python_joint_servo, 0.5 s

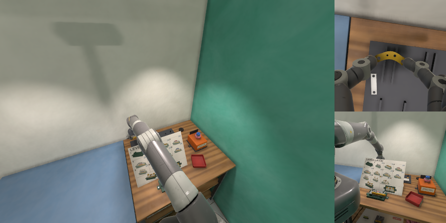R joints -28 72 -11 44 -2 52 74, 835 338 95, 32 12 -94, 36 -93 0, 47, tips 0 -36 176, 30 105 171, 0 34 178, -30 105 171. Torso joints 820. Base. Camera 27 143 908, 82 -13 -56, -15 -99 0
arm.servo_j([-0.488, 1.257, -0.188, 0.773, -0.028, 0.901, 1.300])
arm.gripper.move(0.047)
arm.move_thumb(0.000, -0.036, 0.176)
arm.move_index(0.030, 0.105, 0.171)
arm.move_middle(0.000, 0.034, 0.178)
arm.move_ring(-0.030, 0.105, 0.171)
torso.move(0.820)
base.move(0.000, 0.000, 0.000)

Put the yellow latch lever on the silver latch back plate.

arm.servo_j([-0.489, 1.257, -0.189, 0.765, -0.034, 0.914, 1.298])
arm.gripper.move(0.032)
arm.move_thumb(0.000, -0.026, 0.173)
arm.move_index(0.030, 0.097, 0.175)
arm.move_middle(0.000, 0.018, 0.173)
arm.move_ring(-0.030, 0.096, 0.176)
